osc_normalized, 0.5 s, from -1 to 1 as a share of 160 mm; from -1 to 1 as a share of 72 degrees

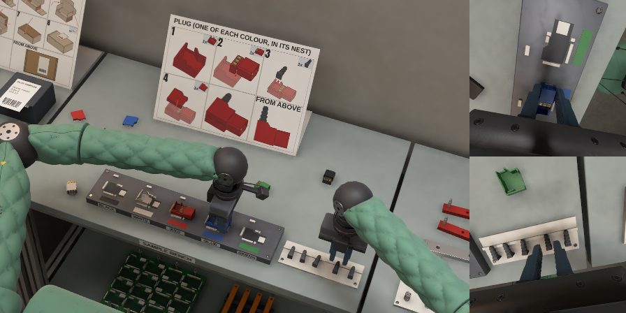R 692 -312 53, 0 0 -100, -1 -100 0, 21. L 691 -21 40, 0 0 -100, -100 0 0, 26. Base. Camera -426 -402 1532, 65 21 -73, 36 -93 5

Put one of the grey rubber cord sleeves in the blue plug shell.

[0.006, 0.000, -0.156, 0.000, 0.000, 0.000, 1.00, 0.002, 0.002, 0.001, 0.000, 0.000, 0.000, 0.35, 0.000, 0.000, 0.000]
